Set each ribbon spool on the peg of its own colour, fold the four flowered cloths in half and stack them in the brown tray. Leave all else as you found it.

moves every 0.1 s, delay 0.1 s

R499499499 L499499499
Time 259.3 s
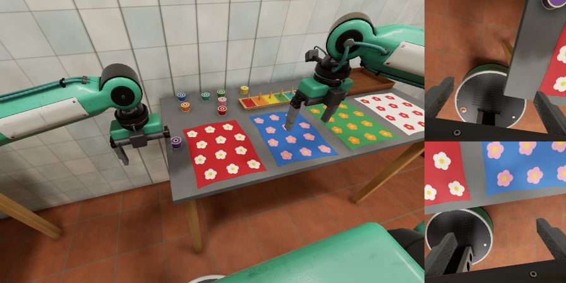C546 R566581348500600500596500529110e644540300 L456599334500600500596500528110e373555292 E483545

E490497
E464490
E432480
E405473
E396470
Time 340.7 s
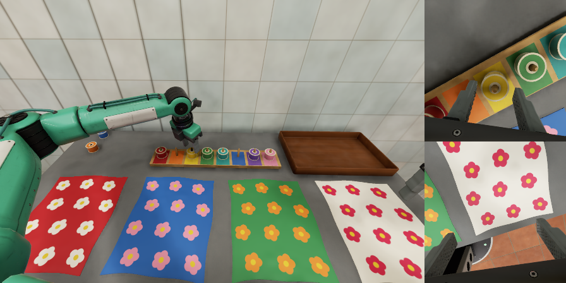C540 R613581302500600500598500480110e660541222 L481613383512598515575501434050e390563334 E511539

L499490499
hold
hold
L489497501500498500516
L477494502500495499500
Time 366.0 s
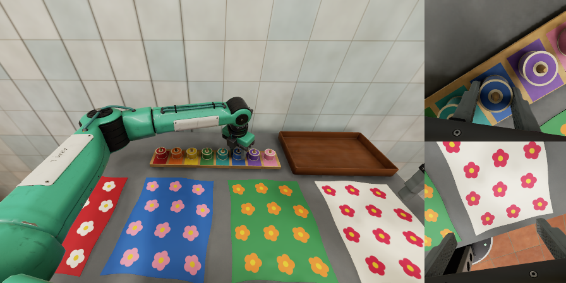C540 R613582302500600500598500480110e660542222 L527624382512598515572502430041e430569346 E511539

hold
hold
L499499500501500500510
L499499500501500500508
L499499499500500500500
hold
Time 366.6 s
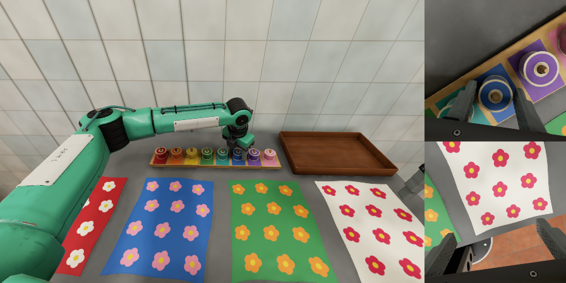C540 R613582302500600500598500480110e660542222 L527624382512598515572502430049e430569346 E511539

L499496499
L499490499
L499483500e503490501
L499476500e502485501
L499472499
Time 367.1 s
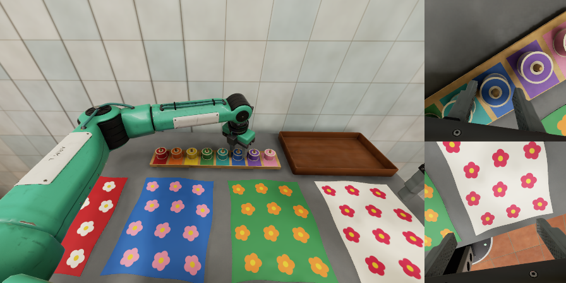C540 R613582302500600500598500480110e660542222 L527618382512598515572502430049e431565347 E511539

L499471499
L499477499
L499488500
hold
hold
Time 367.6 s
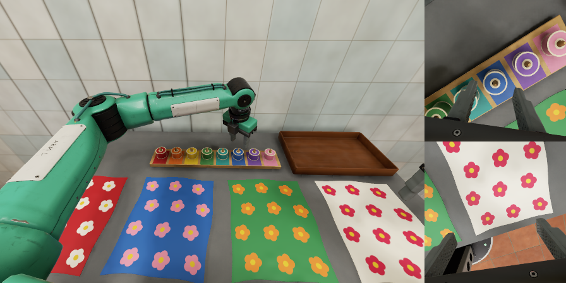C540 R613582302500600500598500480110e660542222 L527609382512598515572502430049e431561347 E511539

hold
E493504
E475515
E456526
E452528
hold
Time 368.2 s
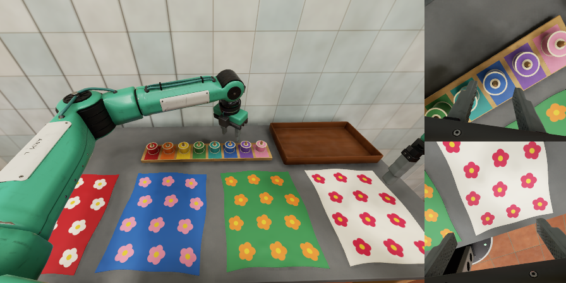C545 R602580318500600500600500494110e659540245 L506607385509598517581502441049e415559337 E504544

hold
hold
hold
hold
hold
hold
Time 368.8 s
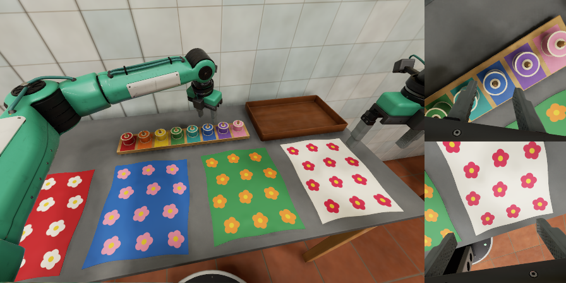C547 R597579324500600500600500500110e658539255 L496606385508598517584502446049e409559332 E500546

B499501501
B493508507
B483519516
B473530524
B466538531
B462542535
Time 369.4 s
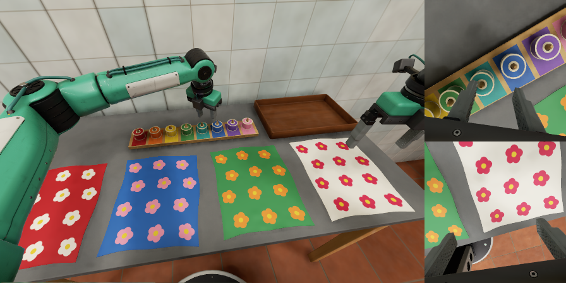C547 R596579323500600500600500500110e658539255 L496606385508598517584502446049e408558331 E500546

B462542535
L502500499 B467537531
B473530526
B482520518
B493509507
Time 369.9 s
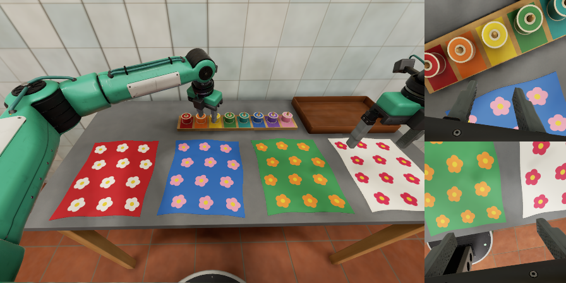C546 R597579324500600500600500500110e659539256 L497606386509598517584502446049e411559333 E500546

hold
hold
hold
hold
hold
